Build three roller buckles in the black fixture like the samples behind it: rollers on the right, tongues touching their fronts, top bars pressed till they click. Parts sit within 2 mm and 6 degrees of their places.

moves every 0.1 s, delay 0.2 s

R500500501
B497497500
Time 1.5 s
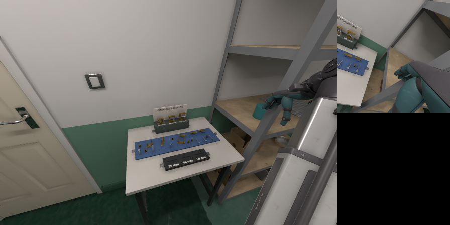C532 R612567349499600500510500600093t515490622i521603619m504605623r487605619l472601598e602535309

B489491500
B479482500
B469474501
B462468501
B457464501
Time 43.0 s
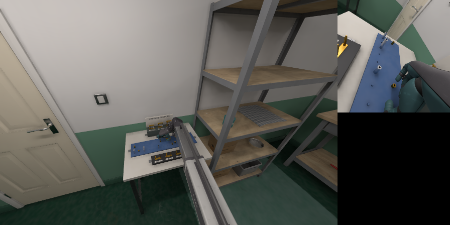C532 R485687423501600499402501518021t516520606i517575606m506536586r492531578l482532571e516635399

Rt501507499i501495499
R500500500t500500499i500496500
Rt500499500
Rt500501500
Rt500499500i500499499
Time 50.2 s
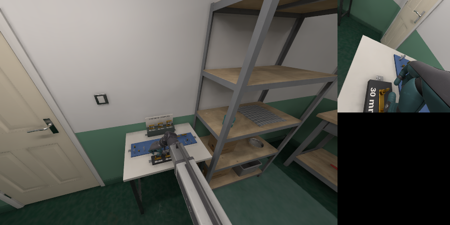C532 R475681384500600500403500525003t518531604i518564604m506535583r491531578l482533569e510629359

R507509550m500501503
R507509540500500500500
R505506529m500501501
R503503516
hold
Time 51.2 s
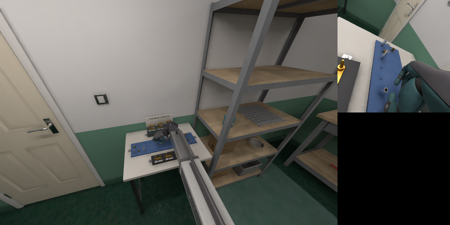C532 R478685410500600500403500525004t517531604i518564604m506536587r491531578l482532570e512634382

R501515498
R501508500
R501503500
hold
Rt500504500i500497500
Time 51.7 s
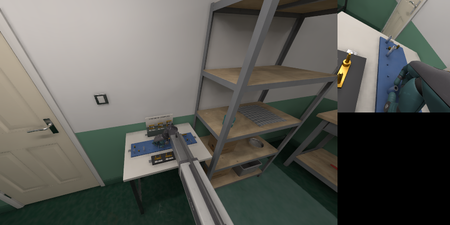C532 R478692408500600500403500525004t517531604i518564604m506536587r491531578l482532570e512639381

Rt500505500i501496500
Ri501496500
Ri501495499
Rt500502500i500495499
Rt500498499i500499499
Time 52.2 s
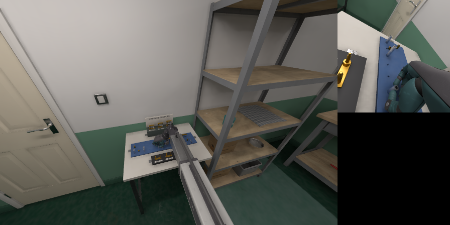C532 R478693408500600500403500525000t517535604i519560604m506536587r491531578l482532570e512639380

Rt500501498i500498499m500499497r500499497l501500499
Rm500498496r500499496l501499496
Rt501504498i501497498m500498496r500499496
Rm500498496r500499496l501499496
Rt500503499i500497498m500498496r500499496l501499496
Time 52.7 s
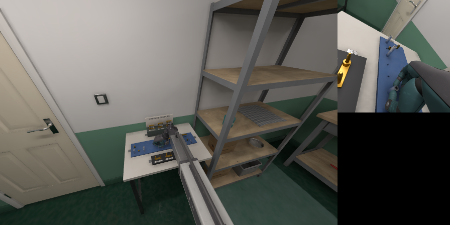C532 R478693408500600500403500525000t517535604i519558604m506535584r491531576l482532567e512639380

Rm500499496r500499496
Rm500499496r500499496l501500498
R501497500
R501492500i501496499m500500497r500500497
R502486498
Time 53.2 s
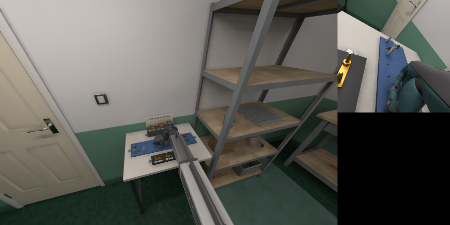C532 R478693408500600500403500525000t518536604i519558604m507533578r492529571l483531562e512639380

R503483493
R505483481
R508485467
R510486457
R510486455
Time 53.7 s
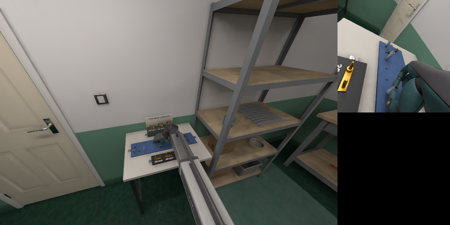C532 R479685402500600500403500525000t518536604i519558604m507533576r492529570l483531561e513632372

R509490461
R507495472
R505499484
hold
hold
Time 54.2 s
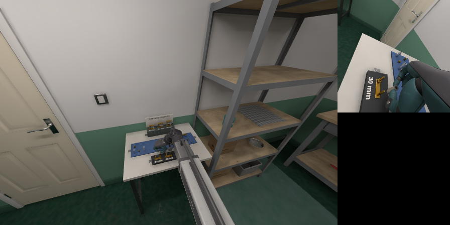C532 R483680383500600500403500525000t518536604i519558604m507533576r492529570l483531561e517629355

hold
hold
R500501500
R499502500
R500504501
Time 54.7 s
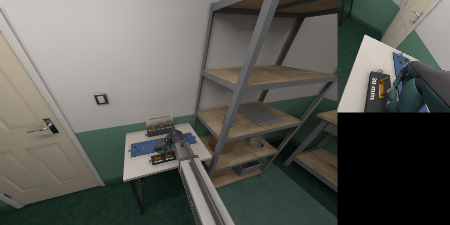C532 R483680382500600500403500525000t518536604i519558604m507533576r492529570l483531561e517629355

R501506501
R501511500
R501516500
R501518500
R501517501
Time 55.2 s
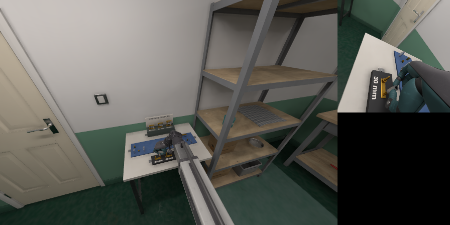C532 R483685382500600500403500525000t518536604i519558604m507533576r492529570l483531561e517633355

R501510501
R501503500
R501500500
hold
Rt500501499i500497498r500500498
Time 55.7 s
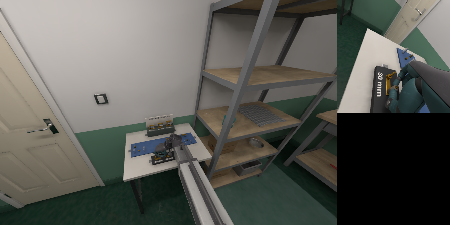C532 R483690382500600500403500525000t518536604i519558604m507533576r492529570l483531561e517637355

Ri500499500r500500499
Rt500499500i500501500r500500501
Rr499500500
Rt500499500i500501500r500500499
Rt500499500i500501500r500500499
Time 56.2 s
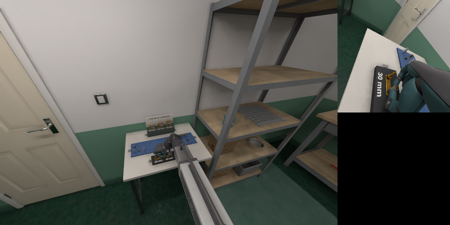C532 R483690382500600500403500525000t518535604i519559605m507533576r492529570l483531562e517637355

Rt500496501i500503500
Rt500494501i500504501
Rt500497500i499504501m500501503r500500502l500500502
Rt500500499i499502500m500502507r500501503l499501505
R501498500m500502508r499502504l499501506
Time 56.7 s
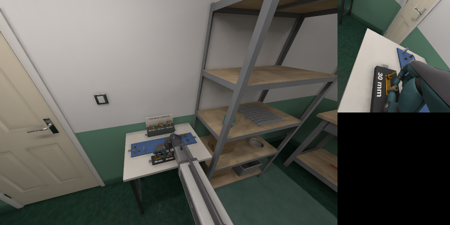C532 R483690382500600500403500525003t518530605i519564606m507533576r492529571l483531562e517637355

R501489501m500502507r500501503l500501506
R503479502m500501503r500501503
R511473508500499500500m500501502r500500502l500501502
R521475515500498500500r500500502l500501502
R532487524499496500500m499501502
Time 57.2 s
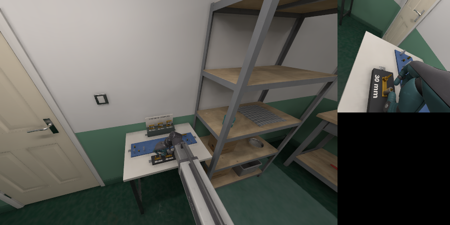C532 R485683383500600500403500525004t518531604i518564605m507536585r492531577l482532569e518631356

R539501529499495500500
R543508532500495500500m500500501l500500501
R543509531500496500500
R543509531500496500500
R543510532500495500500
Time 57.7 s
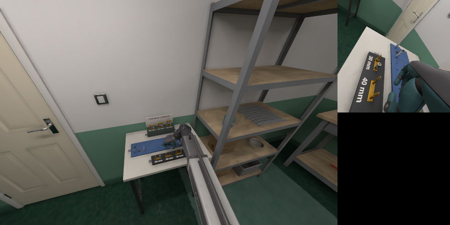C532 R502681396500600500402500518004t518531604i518564605m506536587r492531578l482532570e531629369

R543510532500495499500
R542509531500496499500
R542509531500496499500
R541508530500496499500
R536507526500496500500
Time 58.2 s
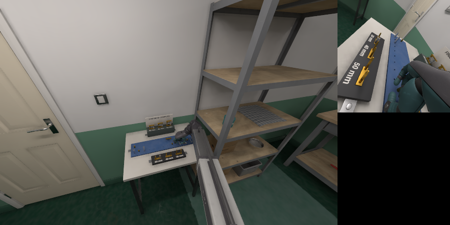C532 R526687414500600499400500509004t518531604i518564605m506536587r492531578l482532570e553635391

R528506520500497500500
R515504511
hold
hold
hold
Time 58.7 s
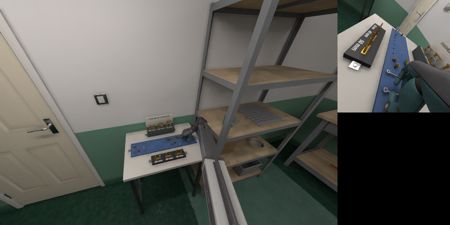C532 R538690423500600499400500504004t518531604i518564605m506536587r492531578l482532570e563637401

hold
hold
hold
R500500500
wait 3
R500508496
R500516493
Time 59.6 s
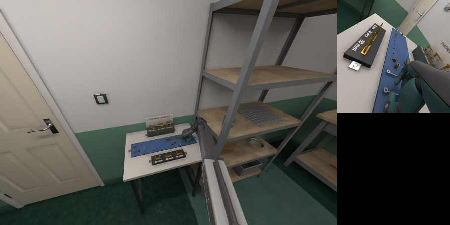C532 R537689423500600499400500504004t518531604i518564605m506536587r492531578l482532570e563637401

R501518495
R501514498
R501509499
hold
R501502500t500502500i500499501
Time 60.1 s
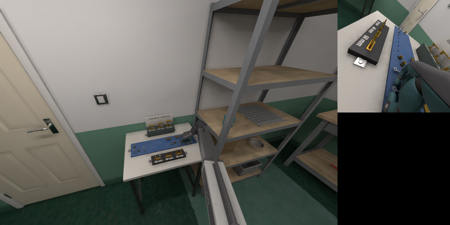C532 R537696420500600499400500505004t518531604i518564604m506536587r492531578l482532570e563643399

Rt500505500i501496500
hold
Ri500496500
Rt500498500i500496500
Ri500500501
Rt500501499i500499500m500500499r500500498l501500499
